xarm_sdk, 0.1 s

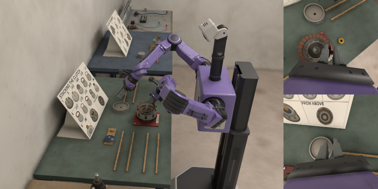R 601 -131 71, 60 14 -79, 24 -97 0, 19. L 388 -27 106, 39 -42 -82, -70 -71 3, 18. Base. Camera 332 1481 1065, 7 -85 -52, -100 -8 1
right.set_servo_cartesian([600.7, -131.3, 71.2, 179.9, -37.8, 13.8])
right.set_gripper_position(176)
left.set_servo_cartesian([387.9, -27.4, 106.1, 177.8, -35.2, -43.3])
left.set_gripper_position(161)
base.move(0.0, 0.0, 0.0)

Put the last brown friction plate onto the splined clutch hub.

right.set_servo_cartesian([600.5, -131.3, 71.5, 179.9, -37.9, 13.8])
left.set_servo_cartesian([387.2, -26.7, 87.9, 177.1, -35.4, -42.7])
left.set_gripper_position(79)
